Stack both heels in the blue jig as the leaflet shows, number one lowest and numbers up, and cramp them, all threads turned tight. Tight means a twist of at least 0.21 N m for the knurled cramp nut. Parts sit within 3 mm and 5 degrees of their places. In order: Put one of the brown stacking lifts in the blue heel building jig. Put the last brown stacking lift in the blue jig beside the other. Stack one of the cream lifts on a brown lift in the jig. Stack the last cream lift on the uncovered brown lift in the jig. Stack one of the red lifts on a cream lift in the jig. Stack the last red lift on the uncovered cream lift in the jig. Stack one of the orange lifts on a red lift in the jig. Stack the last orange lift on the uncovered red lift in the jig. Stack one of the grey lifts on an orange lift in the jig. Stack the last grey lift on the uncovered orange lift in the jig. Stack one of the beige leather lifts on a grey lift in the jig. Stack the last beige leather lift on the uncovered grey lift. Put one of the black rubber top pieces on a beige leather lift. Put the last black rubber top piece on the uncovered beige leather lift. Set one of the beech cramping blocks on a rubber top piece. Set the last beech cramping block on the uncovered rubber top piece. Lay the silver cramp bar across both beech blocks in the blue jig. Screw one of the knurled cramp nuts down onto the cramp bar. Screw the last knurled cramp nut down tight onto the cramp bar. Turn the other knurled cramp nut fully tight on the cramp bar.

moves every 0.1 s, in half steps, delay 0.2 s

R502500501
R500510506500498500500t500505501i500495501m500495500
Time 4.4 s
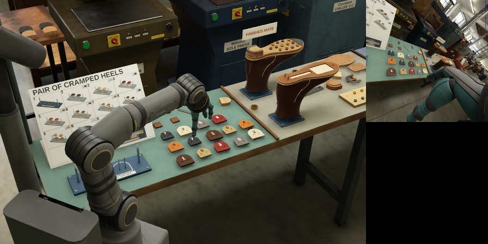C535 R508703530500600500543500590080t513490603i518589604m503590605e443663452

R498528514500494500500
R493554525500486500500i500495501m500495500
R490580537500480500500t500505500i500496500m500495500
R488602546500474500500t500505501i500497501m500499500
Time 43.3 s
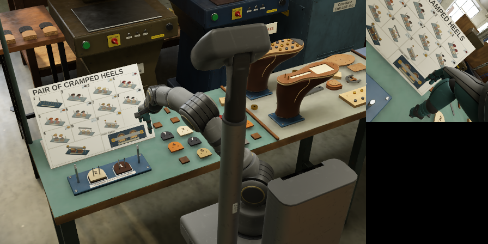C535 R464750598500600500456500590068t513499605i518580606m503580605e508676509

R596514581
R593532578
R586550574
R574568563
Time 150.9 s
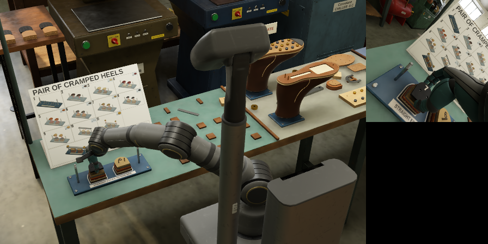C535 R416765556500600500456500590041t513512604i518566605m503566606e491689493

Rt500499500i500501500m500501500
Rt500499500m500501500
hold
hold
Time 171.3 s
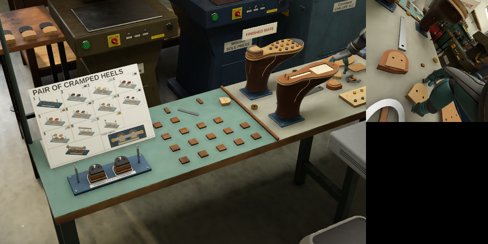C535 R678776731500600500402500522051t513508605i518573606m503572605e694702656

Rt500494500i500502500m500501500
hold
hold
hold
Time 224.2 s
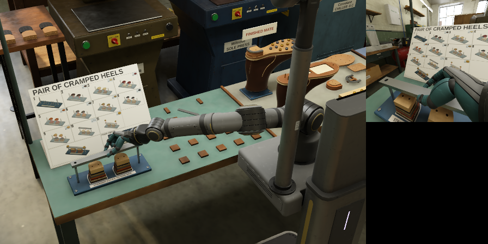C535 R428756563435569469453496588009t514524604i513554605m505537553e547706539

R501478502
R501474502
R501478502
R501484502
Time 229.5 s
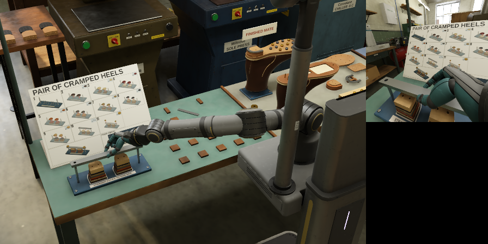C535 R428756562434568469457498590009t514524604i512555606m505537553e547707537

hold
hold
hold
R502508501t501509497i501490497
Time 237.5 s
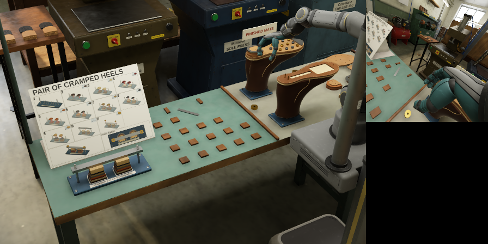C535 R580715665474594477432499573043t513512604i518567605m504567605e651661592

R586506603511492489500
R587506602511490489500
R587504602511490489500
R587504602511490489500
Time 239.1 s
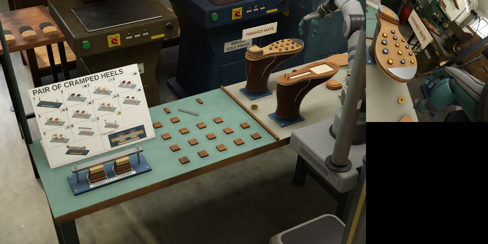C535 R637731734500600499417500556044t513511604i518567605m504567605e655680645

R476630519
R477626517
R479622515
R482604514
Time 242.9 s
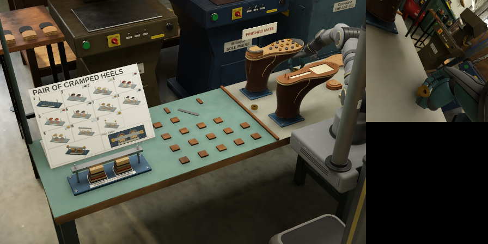C535 R630774740500600500416500555022t513521604i518556605m504556605e655694656

R506370493500496500500
R506368491m500495499
R506368491
R504368491500498500500
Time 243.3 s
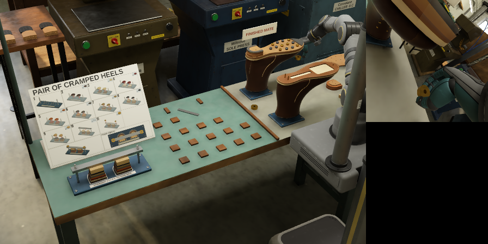C535 R631753739500600500415500553022t513521604i517556605m503555604e655686651

R503370488
R498372483
R482382466500502500500
R464396447498506501500
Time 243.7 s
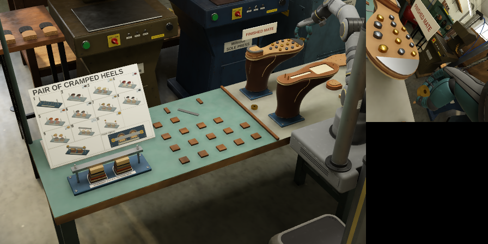C535 R632730737500600501415500552022t513521604i517556605m503555605e654682647

R443426425498510501500
R430454411500514500500
R420480402500518500500
R417490399500518500500
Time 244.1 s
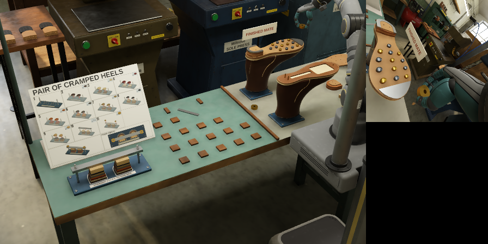C535 R625713727500600500417500556022t513521604i517556605m503555605e651671635

R417496399498518499500
R417498399498518499500
R415498399498518499500
R414498401500518500500
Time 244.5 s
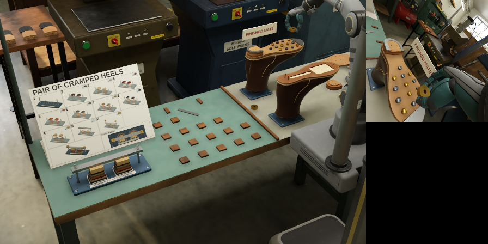C535 R610711709500600500424500565022t513521604i517556605m503555605e648663616

R416498401500518500500
R416498401500518500500
R416498401500518500500
R416498401500518500500
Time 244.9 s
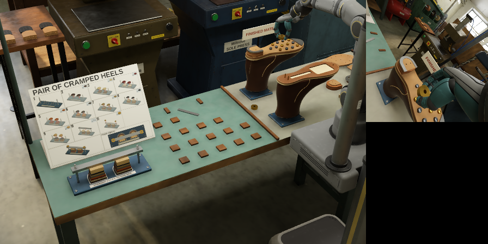C535 R595711691500600501432500573022t513521604i517556605m503555605e649661602

R414498401498516501500
R414500403498516501500
R413510407498514501500
R409522412500512500500t500515496
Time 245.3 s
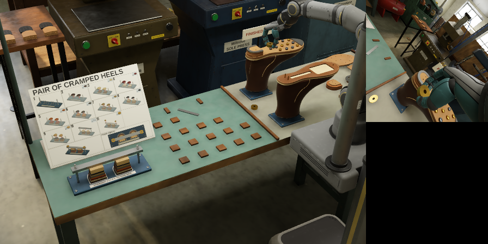C535 R579711673500600500440500580022t513521604i517556605m503555605e650661595

R407536420
R405546427
R409554439
R416556449498496501500
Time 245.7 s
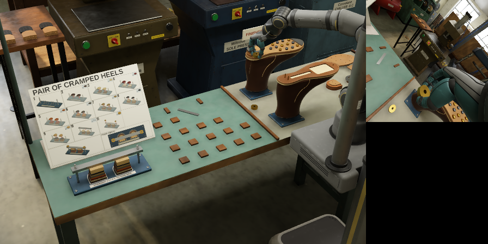C535 R563715657501600501445500584022t512521604i517556605m503555605e646661599

R434550462
R451538473499496502500
R473522485
Rt501512497i500491497m501496498
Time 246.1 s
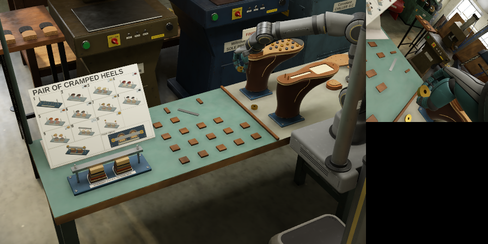C535 R549725648501600500444501583022t512521604i517556605m503555605e639663608

Rt501509498i500493498m501497499
hold
R501498502m500497499
Rt501510498
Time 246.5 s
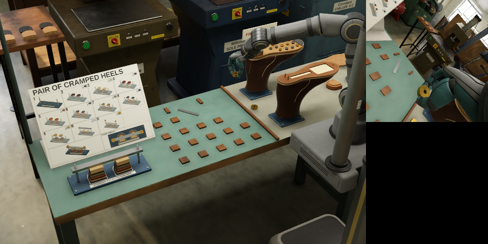C535 R546727647500600500444500583022t512520604i518556605m504555605e638663609

B499504500
B498510500
B496518500
B494526500
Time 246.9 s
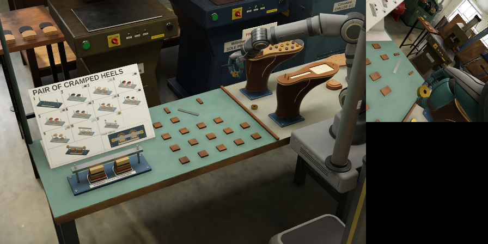C535 R546727646500600500444500583022t512520604i518556605m504555605e637663608

B493534500
B492540500
Rt501512497i499492498 B490546500
Rt502514497i499491498m500496499 B488552500
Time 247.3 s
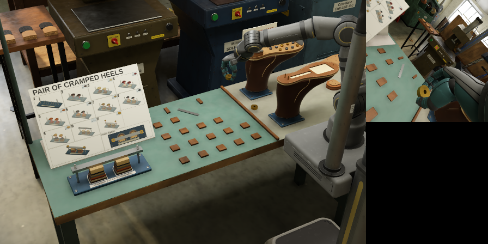C535 R536727638500600500444500583022t512520604i518556605m504555605e625663599

Rt502515496i499490497m500495498 B488557500
B487561500
B486564500
B485567500
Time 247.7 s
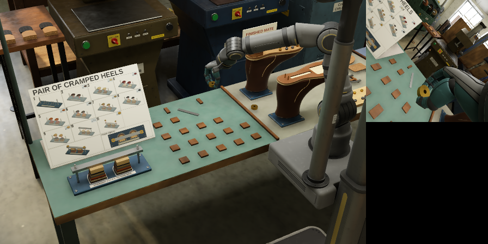C535 R517727624500600500444500583022t513521604i517556605m503555605e606663584

Rt501512497i500491498m500496499 B485569500
Rt500510498i500493498m500497499 B485570501
Rt500511498i500492498 B485570501
Rt501513497i500490497m501496498 B485569500
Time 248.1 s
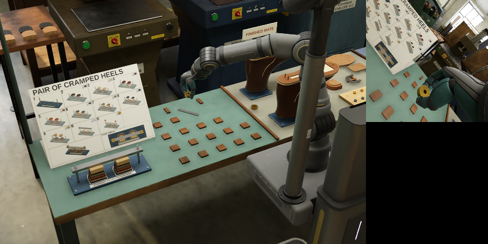C535 R493727605500600500444500583022t513521604i517556605m503555605e582663565

Rt501515496m501495498 B486568500
Ri500490497 B486565500
B487561500
Rt501512497i499491498m500496499 B488557500
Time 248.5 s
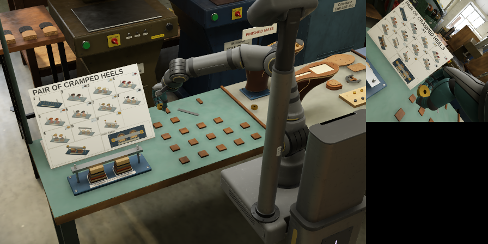C535 R469727587500600500443500582022t512520604i518555605m504555605e558663547

Rt501510498i499493498m500497499 B489553500
Rt501511498 B490547500
Rt501512497i500491497 B491541500
Rt501515496i500490497m500496498 B492534500
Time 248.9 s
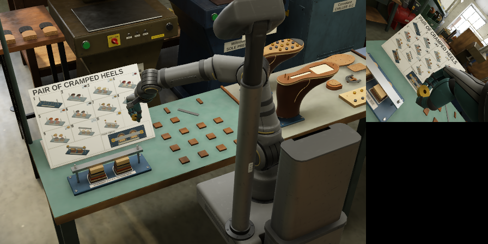C535 R449727572500600500444500583022t513520604i518556605m504555605e539663533

B494527500
Ri499490497 B496519500
Rt501510497i499493498m500497499 B498512500
hold
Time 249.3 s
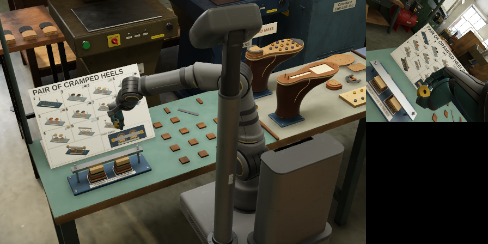C535 R438727563500600500443500583022t512520604i518555605m504555605e530663525

hold
Rt501511498
hold
hold
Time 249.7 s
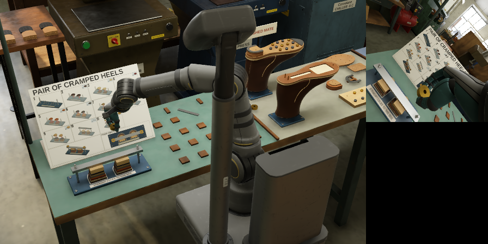C535 R437727562500600500444500583022t512520604i518555605m503555605e528663524

hold
R499500502
R488506497500502500500
R473514491
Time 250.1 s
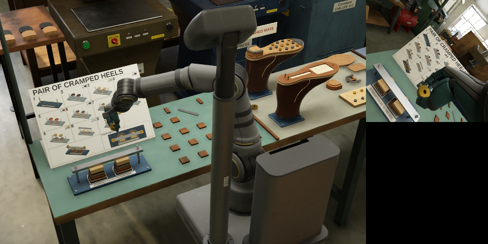C535 R436727562500600500443500583022t512520604i518555605m503555605e528663524

R451526483500504500500
R433538478500506500500
R416546472500510500500t502512497
R407552467500510500500t502513497i499491498
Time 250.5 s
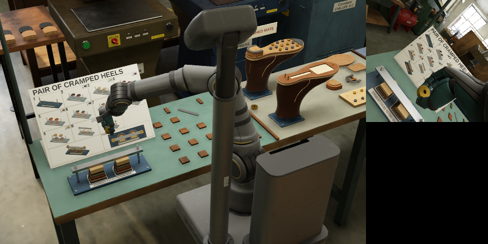C535 R429731559500600500445500584022t512520604i518555605m503555605e521666530

R404556464499510502500t502515496i499490497m500496499
R404558464501510502500
R411556468501510502500
R425554472501508502500
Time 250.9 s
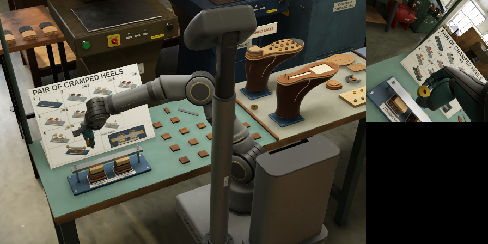C535 R412741553501600500451501587022t513520604i517556605m503555605e504677534

R451550483
R473542491499502502500
R490528497
R498516499
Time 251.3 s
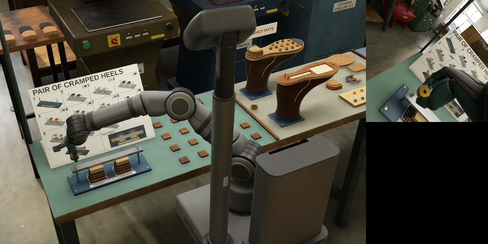C535 R401750549500600500454500589022t513520604i517556605m503555605e493687532

R500508500
hold
R501500502
hold
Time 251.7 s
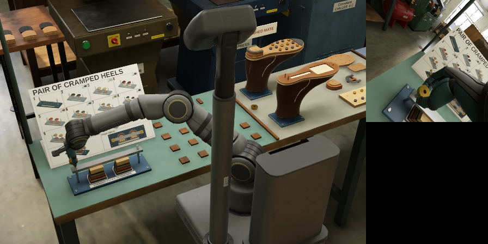C535 R401753549500600500455500589022t513520604i517556605m503555605e492688532

hold
hold
hold
R503496503
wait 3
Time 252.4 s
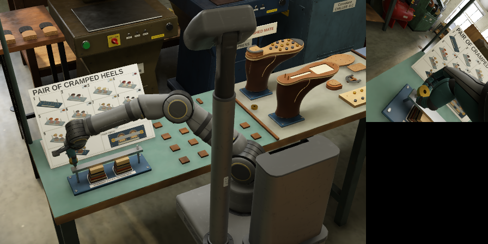C535 R401753549500600500455500589022t513520604i517556605m503555605e492688532

R504504501t500515496i500489497
R504508501
R503514503
R501516502t501512497i500491497m501497499
Rt501510498i499493498m501498499
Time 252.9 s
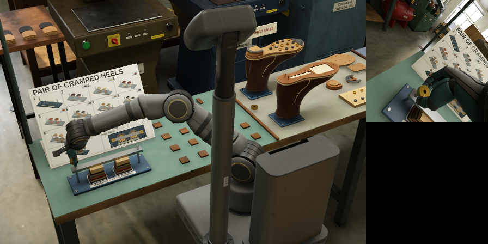C535 R401754549500600500455500589022t512521604i518555605m503555605e492688533

R502504501
hold
hold
R502506501t501508498i500494498
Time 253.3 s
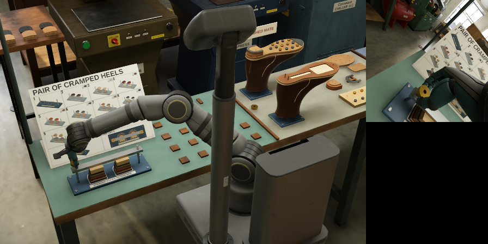C535 R401756549500600500455500589022t512520604i517556605m504555605e492688533

R502512501t500503500i500498500m500499500
Rt500499500i500501500m500501500
R502504501t500499500i500501500m500502500
Rt500499500i500501500
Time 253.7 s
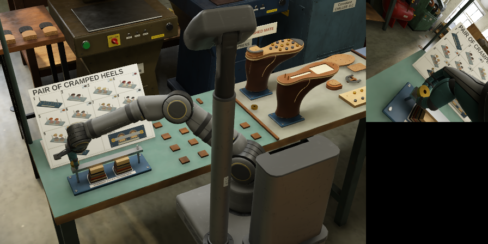C535 R401757549500600500454500589024t512520604i518556605m504556605e491689533

Rt500499500
hold
R501498502t500498500i500501500m500502500
R502496507t500493500i500509499m500509500
R501496513t501490500i500514499m500512500
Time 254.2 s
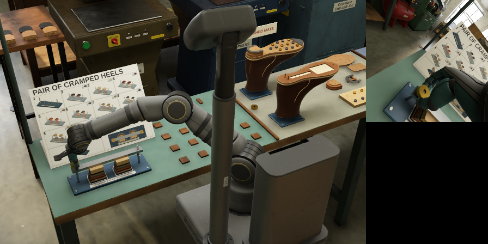C535 R401757549500600500454500589027t512518604i518559606m504558605e491689533

R497494520i500511500m500510500
R491496525i500505500m500506500
R483496518
R475498510
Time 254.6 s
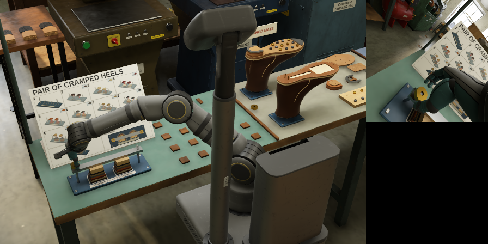C535 R400757552500600500454500589048t513509604i518571605m504570605e491690533

R472498511
R473500518
R482498528t502507500
R493498535t501509500
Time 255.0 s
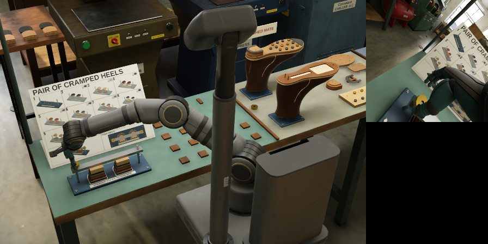C535 R396757553500600499454501589056t513502604i518570605m504571605e488695533

R507498537t498511500
R518500534t495512500
R528500526
R534502519t489508500e524474519
